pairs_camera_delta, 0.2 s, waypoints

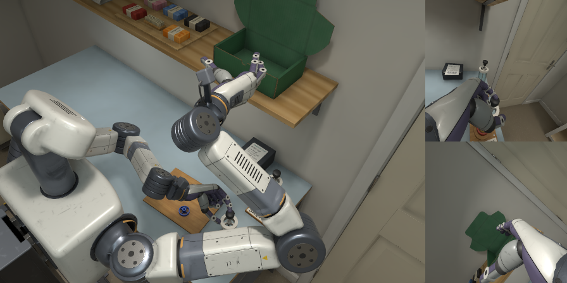R 41 -182 770, -16 -73 66, 99 -8 15, 96, tips 15 -12 123, 21 106 124, 4 106 125, -13 107 122, -28 104 102. L 32 219 1037, 56 82 12, -67 53 -52, 22, tips 15 -21 124, 15 -73 125, 6 -43 74, -10 -40 66, -21 -39 59. Camera 1160, 3 -67 -74

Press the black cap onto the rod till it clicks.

R: position x=+0 y=+0 z=+0 | L: position x=+0 y=+4 z=+4 grip=+1 thumb thumb_x=+0 thumb_y=+1 thumb_z=+0 index index_x=+0 index_y=+0 index_z=+0 middle middle_x=+0 middle_y=-1 middle_z=-1 ring ring_x=+0 ring_y=+1 ring_z=-1 little little_x=+0 little_y=+0 little_z=+0
